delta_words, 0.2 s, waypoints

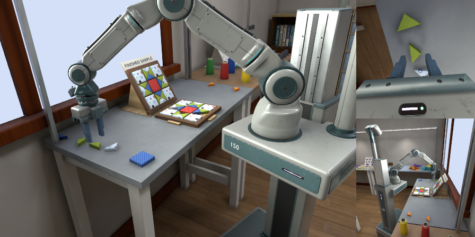R -306 415 795, 0 100 0, 56 0 83, 43. Base. Camera 1300, -2 41 91, 100 4 0

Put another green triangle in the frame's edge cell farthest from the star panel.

R right 1 down 8 away 1 tipaway 0 B500500500
